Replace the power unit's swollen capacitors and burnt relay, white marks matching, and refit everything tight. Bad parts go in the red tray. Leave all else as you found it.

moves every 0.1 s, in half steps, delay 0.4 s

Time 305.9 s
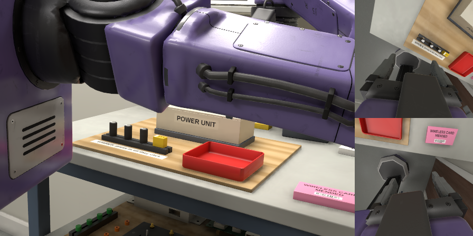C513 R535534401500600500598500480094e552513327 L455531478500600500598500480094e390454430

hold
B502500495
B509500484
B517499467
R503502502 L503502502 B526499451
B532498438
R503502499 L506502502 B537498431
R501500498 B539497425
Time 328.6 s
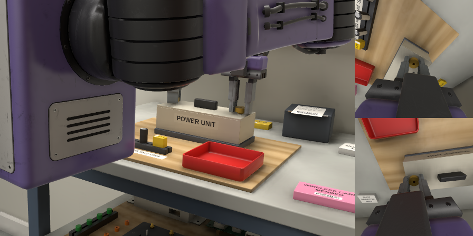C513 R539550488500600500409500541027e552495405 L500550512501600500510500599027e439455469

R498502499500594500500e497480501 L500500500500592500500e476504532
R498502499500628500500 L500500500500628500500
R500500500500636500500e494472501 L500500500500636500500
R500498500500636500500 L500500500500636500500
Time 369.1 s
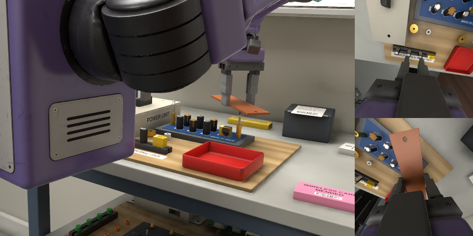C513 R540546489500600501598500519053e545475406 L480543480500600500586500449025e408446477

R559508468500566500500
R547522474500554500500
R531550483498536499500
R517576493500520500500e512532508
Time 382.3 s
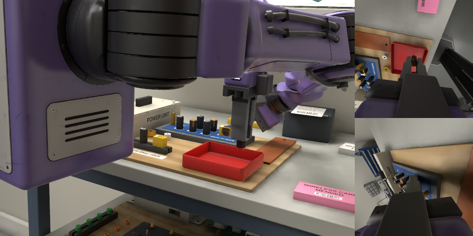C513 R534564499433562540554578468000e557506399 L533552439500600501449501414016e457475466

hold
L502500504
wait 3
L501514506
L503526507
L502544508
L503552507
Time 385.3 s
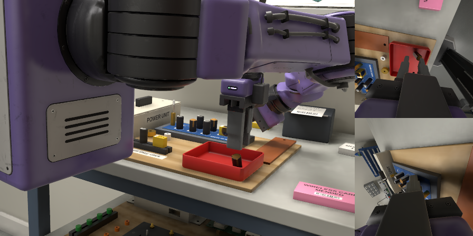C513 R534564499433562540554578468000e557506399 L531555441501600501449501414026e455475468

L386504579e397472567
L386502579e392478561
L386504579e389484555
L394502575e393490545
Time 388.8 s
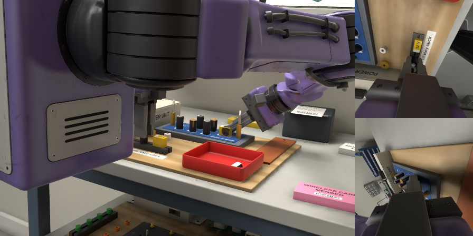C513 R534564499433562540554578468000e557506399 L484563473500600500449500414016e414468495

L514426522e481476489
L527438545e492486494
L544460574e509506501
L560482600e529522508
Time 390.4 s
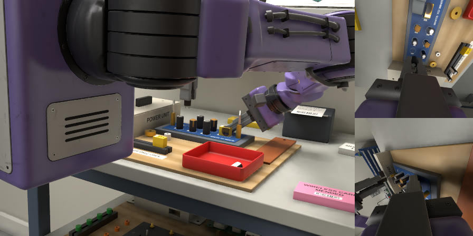C513 R534564499433562540554578468000e557506399 L509548511500600500449500414016e428477494

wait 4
L502516504
L502528504
L502544504
L504552505
L504552505
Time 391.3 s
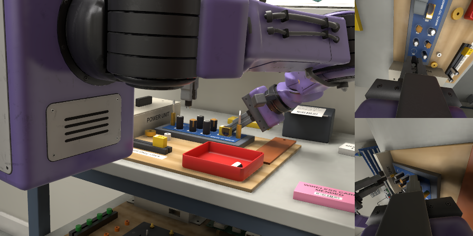C513 R534564499433562540554578468000e557506399 L509548512500600501449501414016e429478494

L502546504
L502536504
L502528504
L502518504
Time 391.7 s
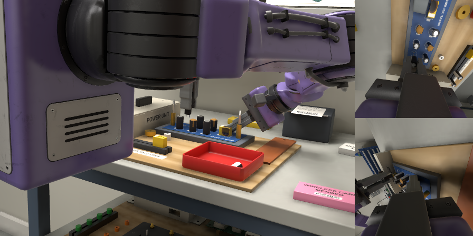C513 R534564499433562540554578468000e557506399 L509556512500600500449500414016e430481495

hold
hold
L502518504
L502522504
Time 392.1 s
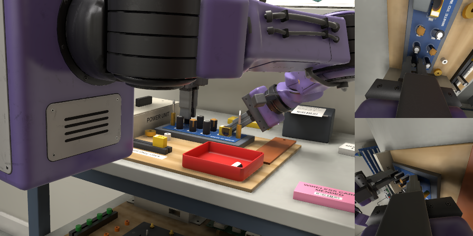C513 R534564499433562540554578468000e557506399 L509560512500600501449501414016e430483495

R500530500 L502528504
L502532504
hold
hold
L502528504
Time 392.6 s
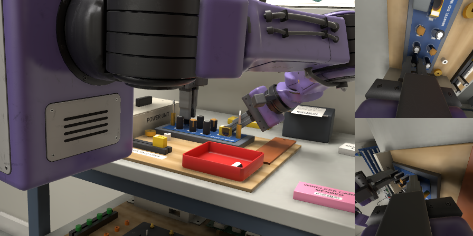C513 R534564499433563540554578468000e557506399 L509560512501600501449501414016e430483495

hold
hold
L503516502
L503510502
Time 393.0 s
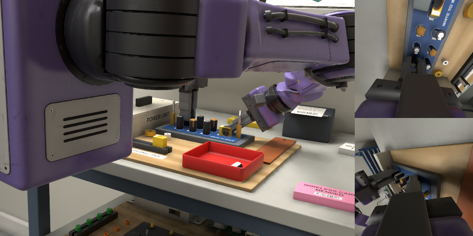C513 R534564499433562540554578469000e557506399 L509562512501600501449501414016e431483495

L503504502e498506503
L503500502
hold
L503498502
hold
R500528500
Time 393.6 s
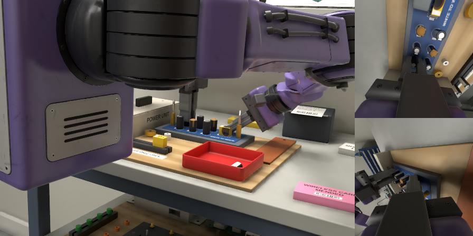C513 R534564499433562540554578468000e557506398 L509562512500600501449501414016e430484496

hold
hold
L503502502
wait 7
L502504504500500500510
hold
L502504504
hold
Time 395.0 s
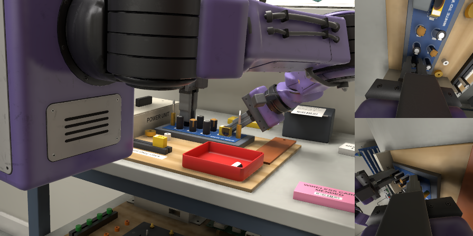C513 R534564499433563540554578468000e557506399 L509562512500600501449501414016e430484496

L502500504
L502484504
L503468502
L505458496
L509460484
L516474460
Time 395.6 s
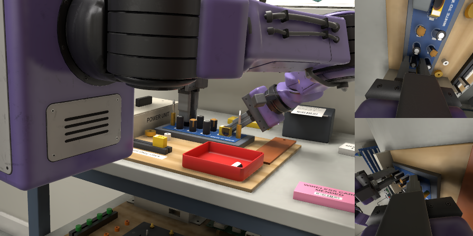C513 R534564499433562540554578468000e557506399 L509561512500600501449501414026e430484496

L521490442
L519502440
L516504453
L510504475e504500498
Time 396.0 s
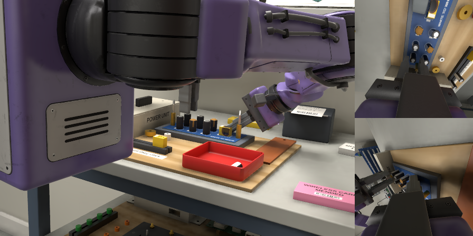C513 R534564499433562540554578468000e557506399 L510554510501600501449501414026e430479494

hold
L504504501
hold
hold
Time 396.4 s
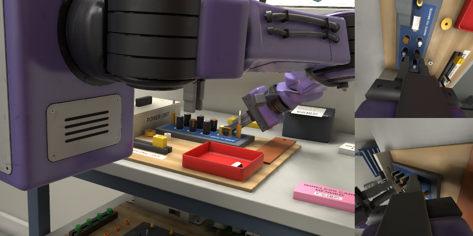C513 R534564499433562540554578468000e557506399 L512553500500600501449501414026e432477492

hold
hold
L502512504
L502522504
L502534504
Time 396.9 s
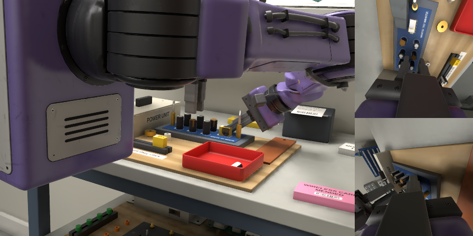C513 R534564499433562540554578468000e557506399 L512553499500600501449501414026e432477492

L502542504
L502540504
L501534506
L502522504
L502512504
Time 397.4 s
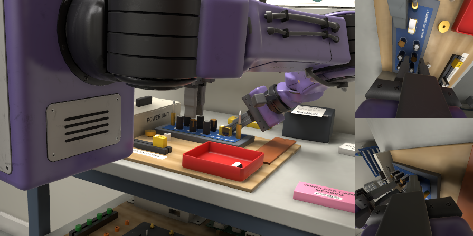C513 R534564499433562540554578468000e557506399 L512557499500600501449501414026e432479493

hold
hold
L502502504499500502474
hold
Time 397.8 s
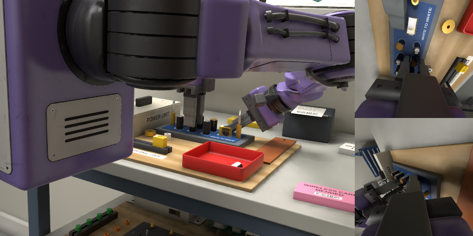C513 R534564499433562540554578468000e557506399 L512561499500600501449501414026e433481493

hold
hold
hold
L502496504
L502490504
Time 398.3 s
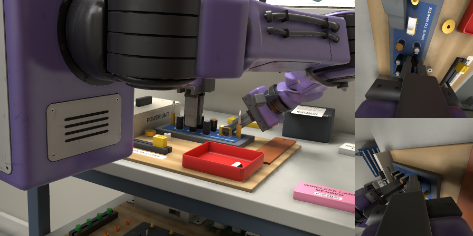C513 R534564499433562540554578468000e557506399 L512561499500600501449501414016e433481493

L502482504
L502474504
L503470502
L503474502
L502492504
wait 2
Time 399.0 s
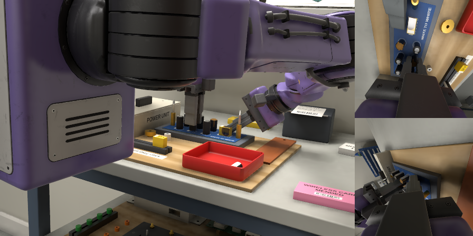C513 R534564499433562540554578468000e557506398 L512560499500600500449500414016e433480493

L502504504
hold
hold
hold
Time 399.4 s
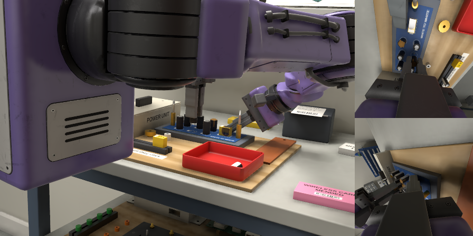C513 R534564499433562540554578468000e557506399 L512556499500600501449501414016e432478492

hold
L503504502
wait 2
L502488504
L501472503e490490500
L498454499
L493452485
L486464461
L479484432
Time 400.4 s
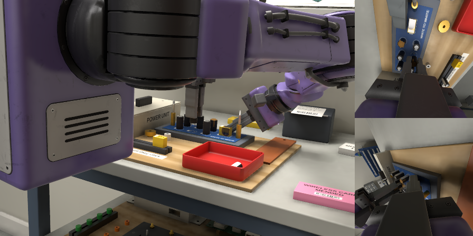C513 R534564499433562540554578468000e557506399 L512555499500600501449501414016e432477492

L488502402e492470487
L507508381e515478479
L533512372
L553512374
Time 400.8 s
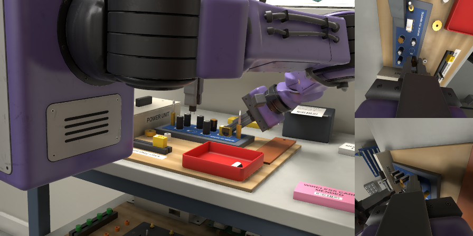C513 R534564499433562540554578468000e557506399 L510547494500600501449501414016e429471491

L564514376
L568512381498500499500e575506440
L565512389e571512440
L558512402e563516444
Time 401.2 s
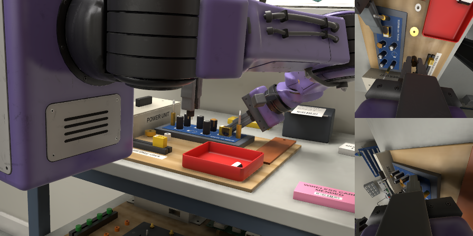C513 R534564499433563540554578468000e557506399 L511548473500600501449501414016e435468485

L545516424
L531518451
L518514478
hold
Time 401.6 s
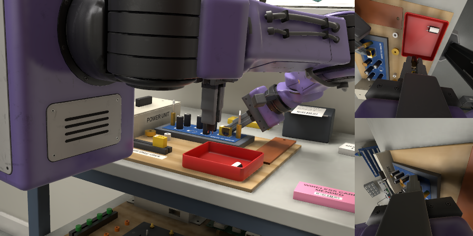C513 R534564499433562540554578468000e557506399 L522549452500600501449501414016e448469474

hold
hold
hold
hold
